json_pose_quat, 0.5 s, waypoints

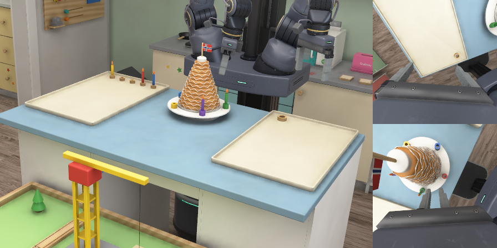R 390 75 150, 8 -15 -99, -90 -43 0, 20. L 432 400 218, 0 0 -100, -50 -87 0, 110. Base. Camera 2039 865 704, -80 -45 -39, -50 86 5
{"right": {"position": [0.390, 0.075, 0.150], "rotation": [0.044, 0.842, -0.532, 0.073], "gripper": 0.020}, "left": {"position": [0.432, 0.400, 0.218], "rotation": [0.000, 0.966, -0.259, 0.001], "gripper": 0.110}, "base": [0.000, 0.000, 0.000]}

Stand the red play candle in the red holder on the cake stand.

{"right": {"position": [0.330, -0.097, 0.147], "rotation": [0.034, 0.909, -0.407, 0.080], "gripper": 0.023}}
